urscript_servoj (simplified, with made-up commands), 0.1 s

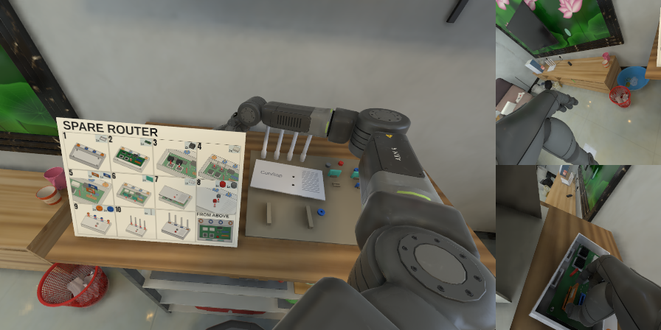R joints 86 65 -88 90 94 -45 -2, 552 -317 55, -6 11 -99, 90 44 0, 22, tips 15 21 124, 15 71 126, 7 44 65, -10 42 58, -22 41 52. L joints 85 104 -33 127 99 -94 37, 297 418 327, 0 0 -100, -98 -17 0, 96, tips 15 12 123, 21 -106 124, 4 -106 125, -13 -107 122, -28 -104 102. Torso joints 223. Base. Head -39 40. Camera 110 -54 533, 52 -48 -70, -63 -77 7
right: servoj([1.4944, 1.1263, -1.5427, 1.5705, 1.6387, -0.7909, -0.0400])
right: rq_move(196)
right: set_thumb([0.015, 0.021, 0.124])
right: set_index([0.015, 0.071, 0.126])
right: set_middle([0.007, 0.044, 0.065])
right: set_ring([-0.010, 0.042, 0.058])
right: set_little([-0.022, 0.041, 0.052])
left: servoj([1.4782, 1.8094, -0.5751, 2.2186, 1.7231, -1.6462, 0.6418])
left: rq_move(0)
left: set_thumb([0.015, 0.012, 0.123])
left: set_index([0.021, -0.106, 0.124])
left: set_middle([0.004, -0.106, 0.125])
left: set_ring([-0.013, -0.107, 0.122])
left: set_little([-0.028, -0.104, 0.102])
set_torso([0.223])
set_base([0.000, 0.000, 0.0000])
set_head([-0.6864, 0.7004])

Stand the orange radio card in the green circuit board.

right: servoj([1.4851, 1.1260, -1.5426, 1.5682, 1.6401, -0.7791, -0.0449])
right: rq_move(236)
right: set_thumb([0.016, 0.028, 0.123])
right: set_index([0.016, 0.064, 0.124])
right: set_little([-0.021, 0.041, 0.053])
